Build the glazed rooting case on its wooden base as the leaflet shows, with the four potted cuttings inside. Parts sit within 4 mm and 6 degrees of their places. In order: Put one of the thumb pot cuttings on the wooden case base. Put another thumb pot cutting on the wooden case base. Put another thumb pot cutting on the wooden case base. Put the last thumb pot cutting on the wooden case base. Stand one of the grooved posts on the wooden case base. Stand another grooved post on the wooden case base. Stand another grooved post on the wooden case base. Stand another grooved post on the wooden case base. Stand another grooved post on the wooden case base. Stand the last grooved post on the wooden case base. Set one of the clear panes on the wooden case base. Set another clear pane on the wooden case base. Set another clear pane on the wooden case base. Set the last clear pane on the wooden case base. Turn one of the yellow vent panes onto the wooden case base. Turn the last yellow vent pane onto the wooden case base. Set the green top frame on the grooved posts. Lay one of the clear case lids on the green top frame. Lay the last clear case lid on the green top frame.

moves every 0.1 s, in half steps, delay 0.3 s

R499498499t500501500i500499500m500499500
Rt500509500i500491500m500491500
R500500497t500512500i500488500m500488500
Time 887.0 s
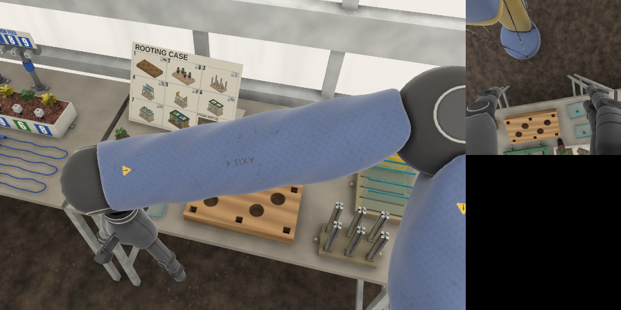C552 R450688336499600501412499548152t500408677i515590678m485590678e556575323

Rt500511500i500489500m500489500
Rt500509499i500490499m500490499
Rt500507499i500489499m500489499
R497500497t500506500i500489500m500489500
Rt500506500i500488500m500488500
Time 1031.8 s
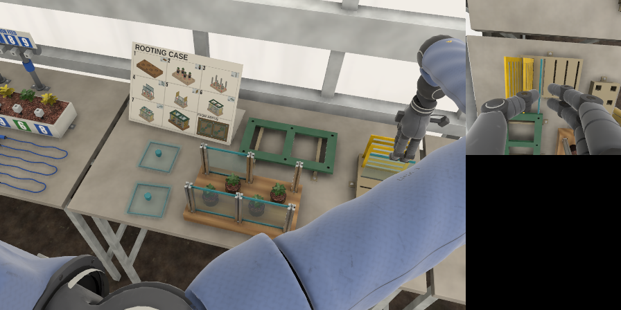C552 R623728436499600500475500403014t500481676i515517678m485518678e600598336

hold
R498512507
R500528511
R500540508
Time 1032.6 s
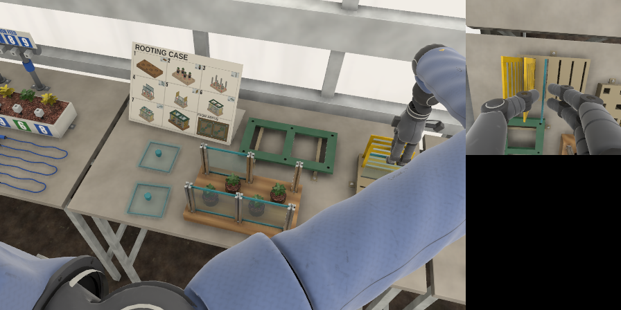C552 R623737438500600500475500403013t500482676i515517678m485517678e598603340

Rt500506500i500494500m500494500
Rt500505500i500499500m500499500
Rt500504498i500496498m500496498
R496494498t500512494i500489495m500489495
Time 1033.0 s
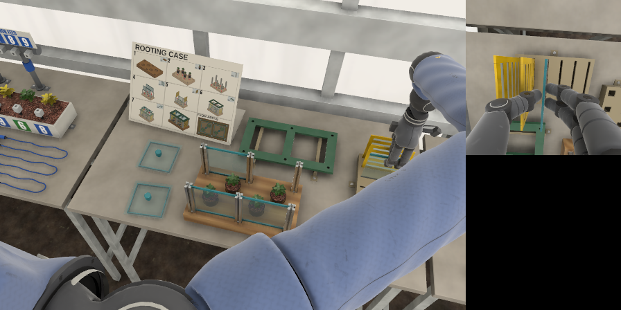C552 R623739438500600501475501403002t500487677i515512679m485511679e598605341

R497474497t500520489i500482492m500481492
R497446497t500522488i500480491m500480491
R494416497t500523488
R487394498e500450494
R468390498t500522488m500481491
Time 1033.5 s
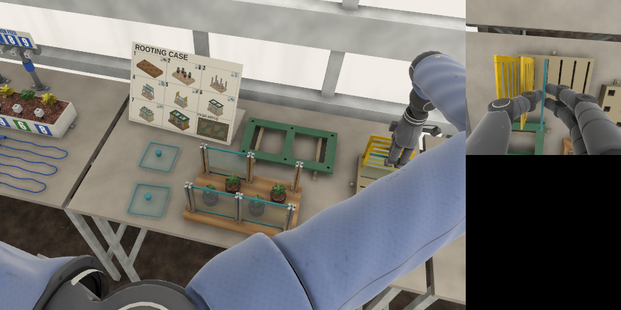C552 R623736438500600501475501403000t500489676i515510678m485510678e598602339

R448396497497500500500
R427414495
R412428495496500501500
R400440493
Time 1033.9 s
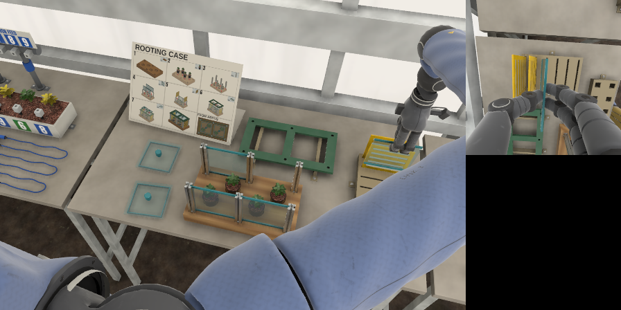C552 R619716437500600502475502403000t500490676i515510678m485510678e600590334

R393450492497500503500e493474507
R390458491497500503500
R387462491
R386464493497498503500
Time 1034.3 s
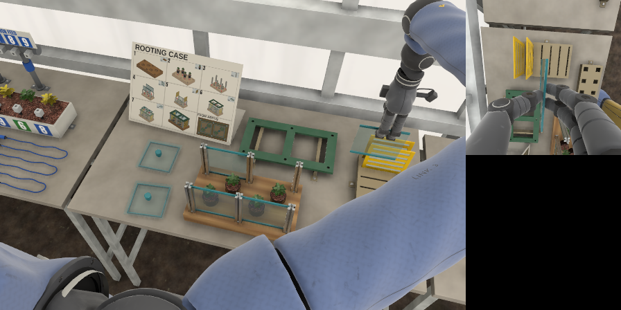C552 R600701436500600500475500403000t500490676i515510678m485510678e600583331

R386466493494498503500e479470528
R387468494e472456535
R386466493497500503500e474466533
R386468490497500503500e476482533
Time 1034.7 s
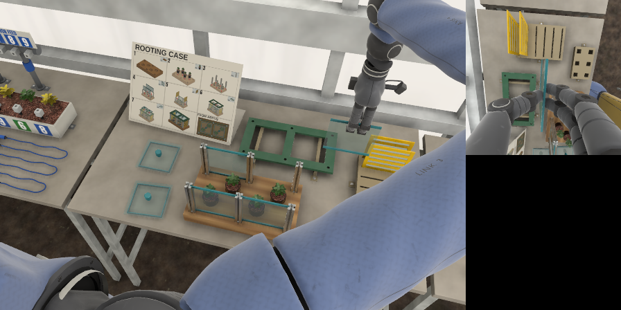C552 R577694434499600499476499403000t500490676i515510678m485510678e598577334

R386472490497500503500e476490536
R387480491497500503500e469474540
R391486493497500503500e462466544
R407498495497498503500e469478537
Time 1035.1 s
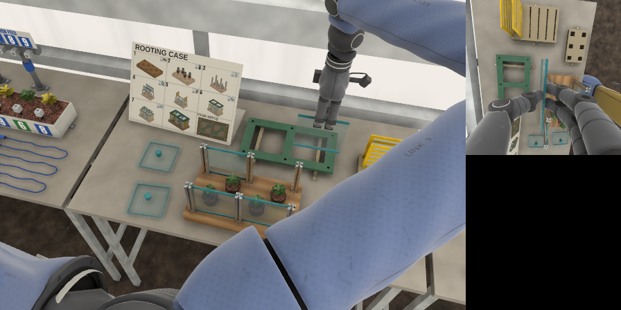C552 R553687432499600497476497403000t500490676i515510678m485510678e593571340

R428512494
R459520495
R485522495
R497512497
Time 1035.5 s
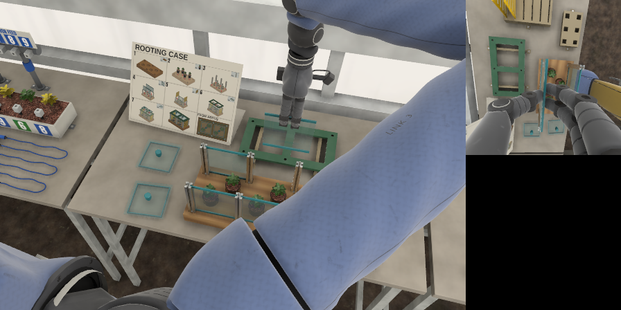C552 R533686431498600495476495403000t500490676i515510678m485510678e586565348

R499500499
hold
R496496498
R496498498
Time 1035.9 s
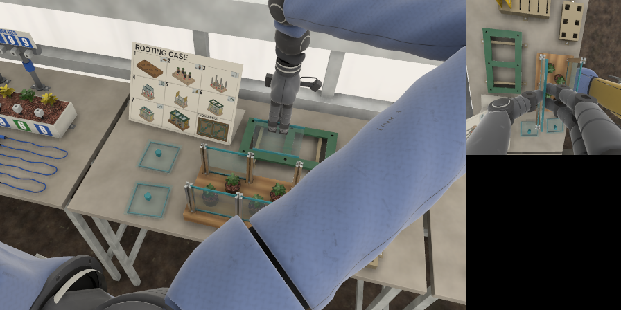C552 R530690430497600495476494403000t500490676i515510678m485510678e586568349

R497508497497502500500
R497520497496502501500
R497526497
R497524497
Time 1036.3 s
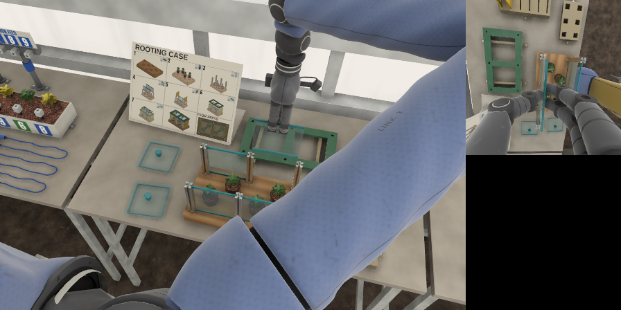C552 R529690430497600495476494403000t500490676i515510678m485510678e586568349

R497518497499500499500
R496512498
R496506498
R496500498
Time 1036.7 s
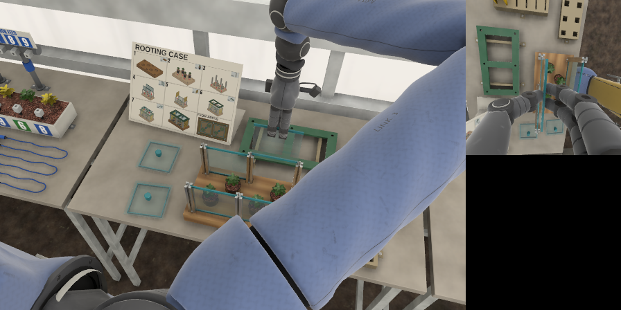C552 R530696430497600493476492403000t500490676i515510678m485510678e586571351

hold
hold
R496516498
R496538498e500520508
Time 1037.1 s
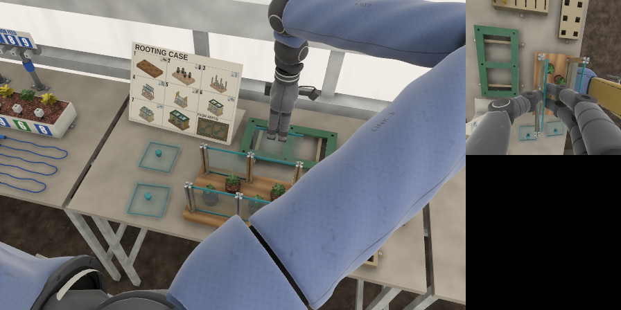C552 R529698430497600492476492403000t500490676i515510678m485510678e585572352

R499562499e498534516
R497578500t500521489m500480490e500546517
R497590497e499556520
R497584497e500556517
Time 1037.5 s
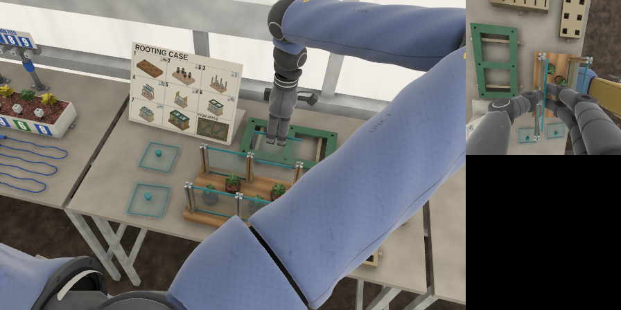C552 R529706430497600492476491403000t500490676i515510678m485510678e585576354

R497570500e498548516
R497556497e500538508
R496536498e500524506
R497522497t500516492i500485493m500485493
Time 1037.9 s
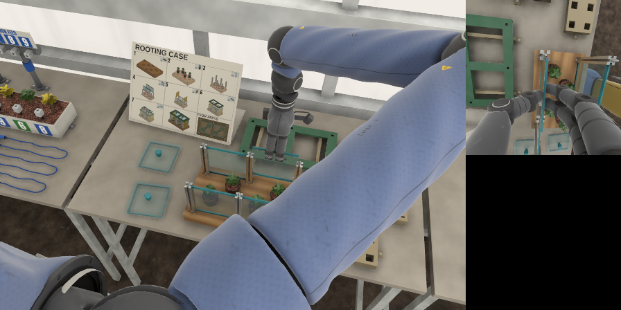C552 R529725431497600491476491403000t500490676i515510678m485510678e584587358

R496508498t500506498i500495498m500495498
R497504497t500499500i500501500m500501500
R497498500t500498500i500502500m500502500
Rt500497500i500503500m500503500
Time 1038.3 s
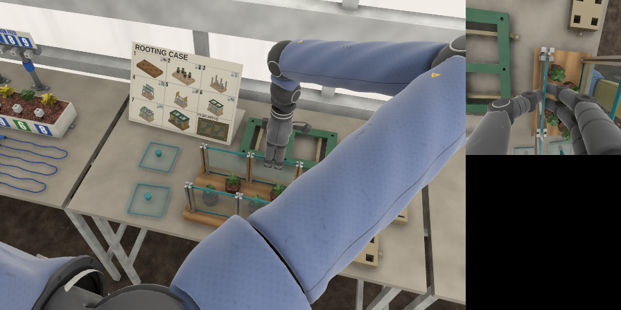C552 R529731430497600492476491403000t500489676i515510678m485510678e583590360

Rt500496500i500504500m500504500
Rt500493500i500505500m500506500
Rt500495500m500504499
hold
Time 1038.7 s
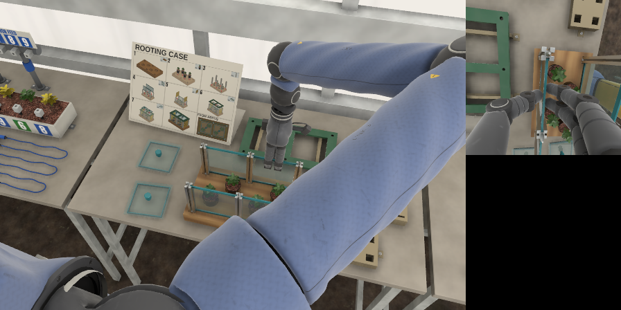C552 R529731430497600492476492403005t500486676i515514678m485514679e583590360

R497482497
R497462497
R503434500
R510412502
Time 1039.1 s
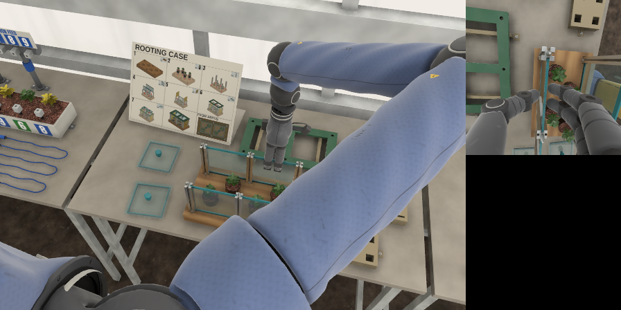C552 R529730430497600492476492403014t500481676i515517678m485517678e584590359

R532410505500500500500e513452471
R563426509501500499500e518460464
R589450512e521478464
R601472514501500499500e521492467
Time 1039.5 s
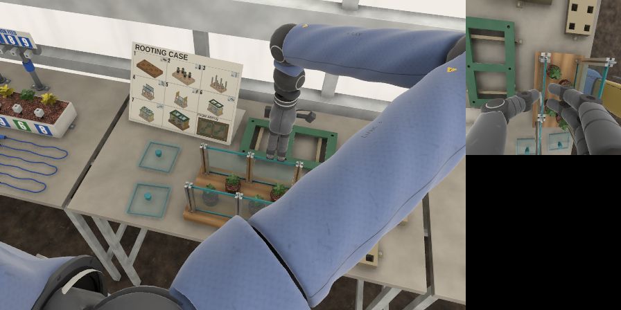C552 R533714431497600493476492403014t500481676i515518678m485518678e586581354

R606488515e518498472
R606498515503500497500e516504476
R603504515503500497500e512512486
R603506515503500497500e512520489
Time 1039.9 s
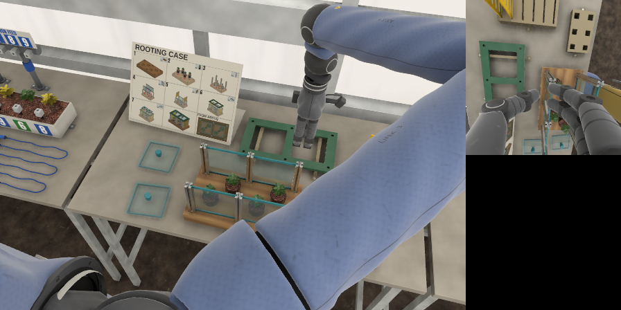C552 R554707435497600494476494403014t500481676i515518678m485518678e591577346

R604512514503500497500e517542486
R604514514504500496500e514544492
R604516514e506532500
R603516515503500497500e500524506
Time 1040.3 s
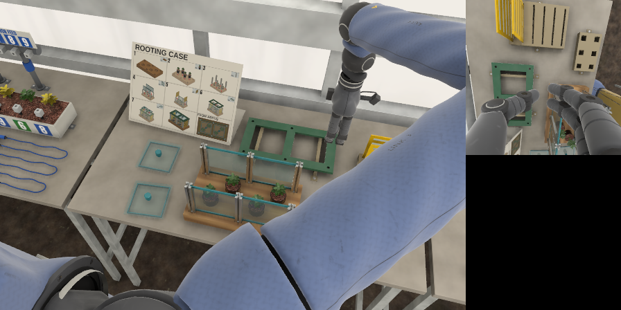C552 R577709439498600496476495403014t500481676i515518678m485518678e594581342

R603516515506500497500e500528508
R601518517e500544511
R599526514e494554522
R594534512503502497500e486550532
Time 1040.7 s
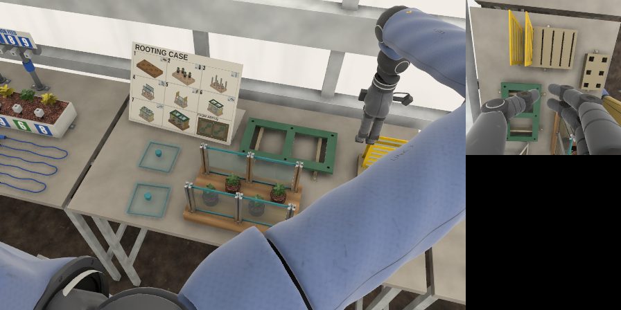C552 R601714442498600498476498403014t500481676i515518678m485518678e595586342

R577538512504500496500
R555540509
R528538504
R508528500
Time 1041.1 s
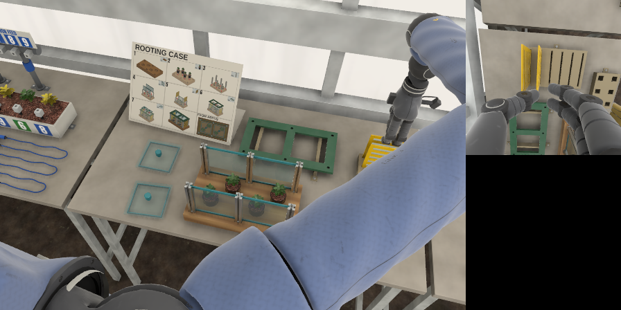C552 R621721446499600500475499403014t500481676i515518678m485518678e594595346

R499516499e495532513
hold
hold
hold
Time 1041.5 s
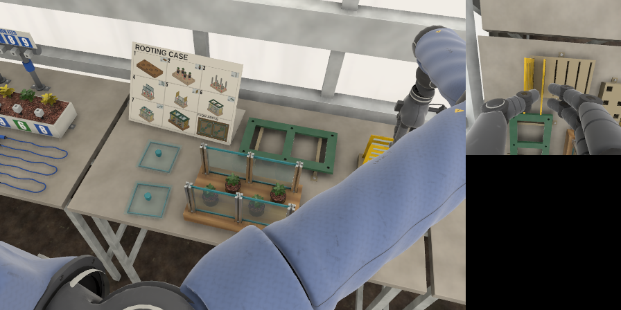C552 R626728446500600500476500403014t500481676i515518678m485518678e593600348

R499512499500502500500
R500528500
R499538499
R497536500t500503500i500495499m500497500
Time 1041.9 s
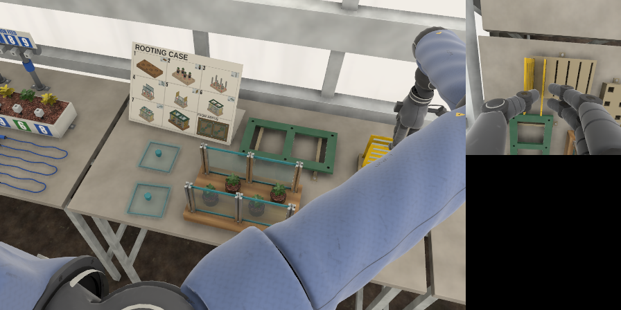C552 R626729447500600500475500403014t500481676i515518678m485518678e593602349

R497528497t500504500i500494499m500496500
R496516498i500494500
Rt500504500i500495500m500496500
Rt500504500i500496500m500496500
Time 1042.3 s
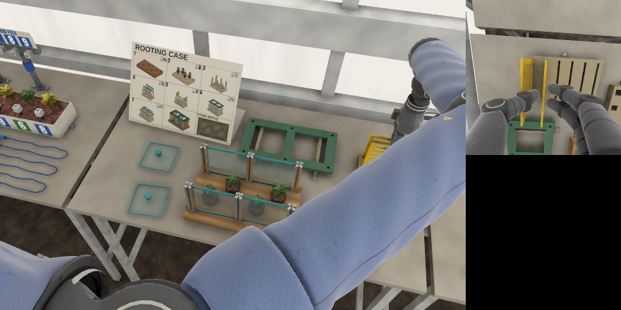C552 R626738447500600500475500403009t500483676i515514678m485516678e591607351

R497496497t500504501i500495500m500496501
Rt500499500i500499499m500496500
R497494497i500500499m500495500
R497476497t500510496i500493497m500495498
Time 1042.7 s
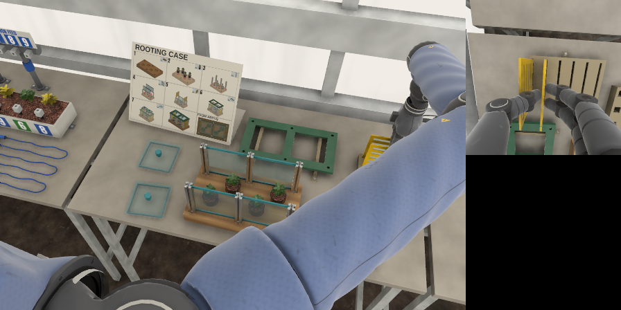C552 R626739447500600500475500403002t500487677i515511679m485512678e591608351

R496452498t500520491i500486494m500489494
R494420497501502499500t500526487i500481492m500485492
R489400497500504500500m500484492
R473394495500508500500t500522488m500483492
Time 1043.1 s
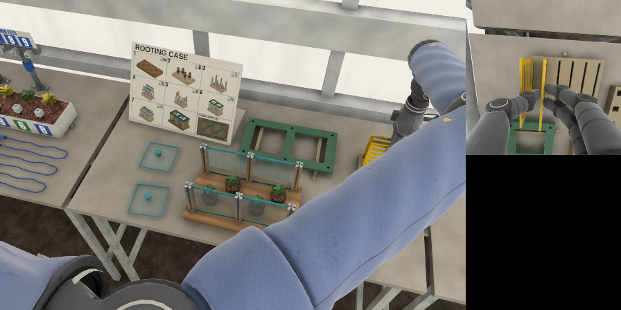C552 R626735447500600501475500403000t500488676i515509678m485510678e592605349

R452402493499512501500
R434414491499518501500i500481491e505460485
R420424491499522501500e503462486
R408438488499526501500
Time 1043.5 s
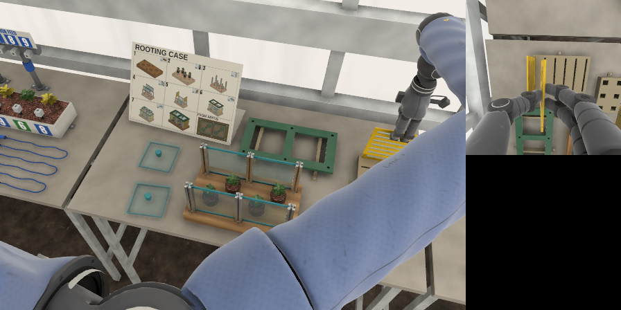C552 R621714446500600501469501405000t500489676i515509678m485510678e596594343

R403446488497528503500
R399456486498528504500
R394460487500528503500e496470498
R394468485498530504500e491468505
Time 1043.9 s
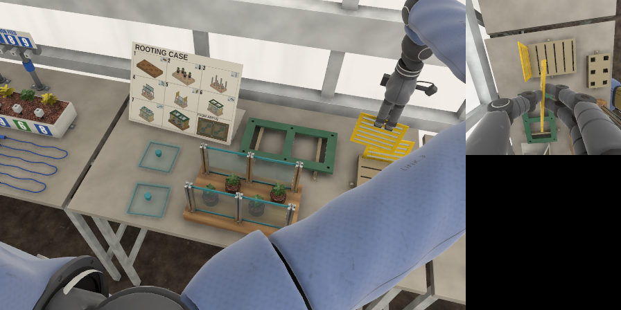C552 R603700444500600501452501412000t500489676i515509678m485510678e598586337

R391468487498530504500e493482507
R390474486497530503500e490482512
R390476486497530503500e485472517
R390480486498532504500e485482519
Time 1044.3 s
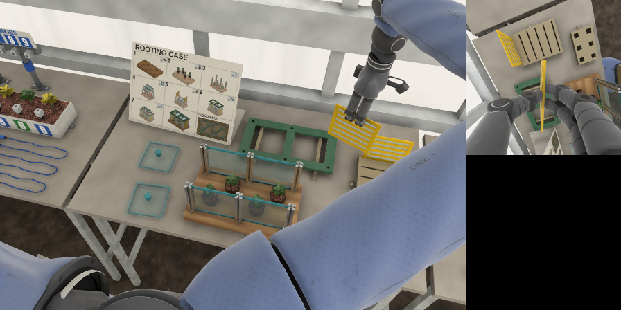C552 R581693441499600502434501424000t500489676i515509678m485510678e598580335

R390482486498532504500e488496519
R390484486498530504500e487500524
R390484486498530504500e477478531
R390486486500530503500e475472529
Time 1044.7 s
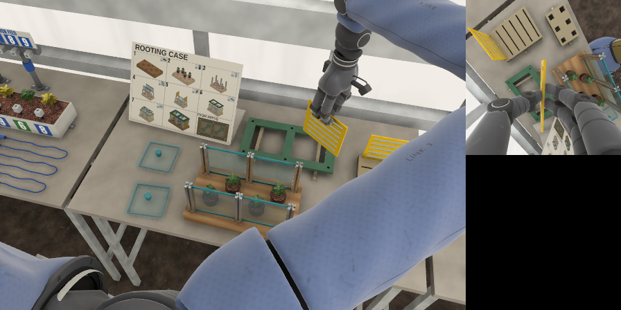C552 R558689438498600502419499442000t500489676i515509678m485510678e595575338

R390484486499530501500e478488532
R389486484497532503500e479500533
R390486486498532504500e476504536
R391486487498530504500e475504538
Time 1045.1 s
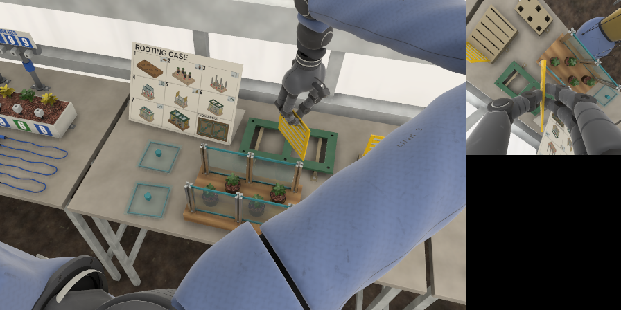C552 R535686435497600502408498461000t500489676i515509678m485510678e590570344

R391486487498530504500e472502540
R390488486500530503500e462484544
R391490484499530501500e454470547
R390492486497530503500e454478547
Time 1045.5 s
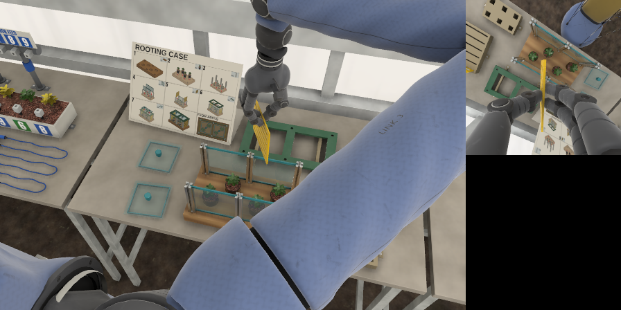C552 R512684432496600502401496484000t500489676i515509678m485510678e584570352

R390496486498530504500e456498547
R394502485498530504500t500521489i500480490
R403508488497530503500
R420516491499524501500
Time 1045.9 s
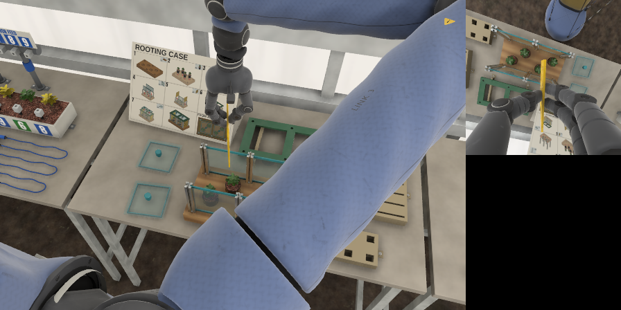C552 R488683429495600502400495506000t500489676i515509678m485510678e573564363

R439524491500516503500
R465526492500508503500
R487522495e498516507
R497512497
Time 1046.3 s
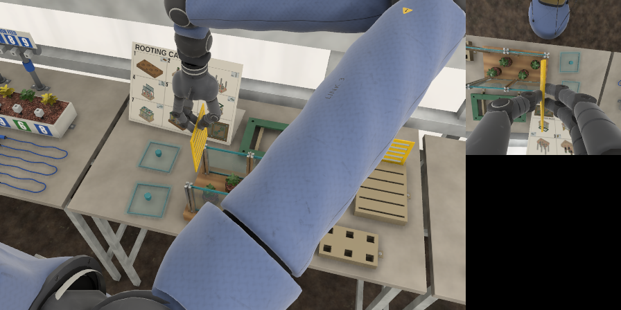C552 R471687427494600502403494524000t500489676i515509678m485510678e565569373

R499500499
hold
hold
R496498496500502494500
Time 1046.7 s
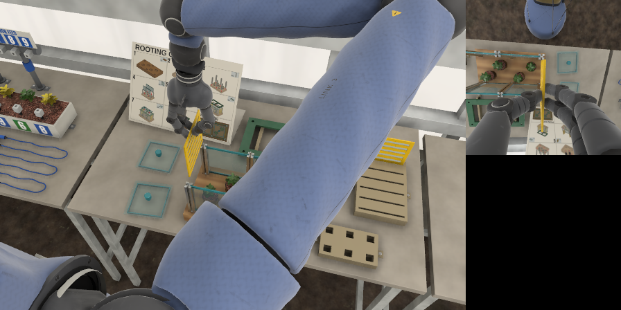C552 R470690426493600502404493525000t500489676i515509678m485510678e564570374

R494500494499504490500
R494500494497504489500
R496500496497502491500
hold
